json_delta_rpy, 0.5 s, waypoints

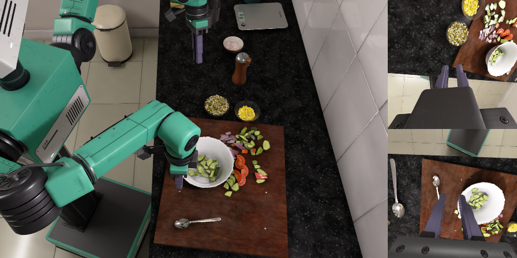R 461 -22 211, -4 -1 -100, -30 95 0, 26. L 370 387 222, 13 -27 -95, 65 -70 29, 15. Camera 612 -341 1021, -17 50 -85, 94 33 0

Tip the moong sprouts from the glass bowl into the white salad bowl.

{"right": {"position": {"x": 76.3, "y": -30.5, "z": -126.0}, "rotation": {"roll": -0.1, "pitch": 0.5, "yaw": 9.8}}, "left": {"position": {"x": 17.5, "y": -14.2, "z": -115.0}, "rotation": {"roll": -11.2, "pitch": 1.4, "yaw": 26.7}}}
